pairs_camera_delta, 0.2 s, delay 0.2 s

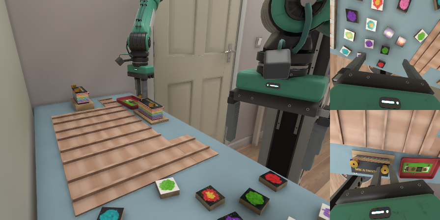R -101 -68 817, -1 94 35, -78 -23 59, 23. L 169 60 323, 0 94 35, -71 -24 66, 110. Base. Camera 304, 0 -94 -34

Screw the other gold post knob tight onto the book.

R: position x=+0 y=+6 z=+2 grip=-3 | L: position x=+0 y=+0 z=+0 rotation rx=+0.0 ry=+0.0 rz=+0.1 | base forward=+0 left=+0 turn_left=+0.0
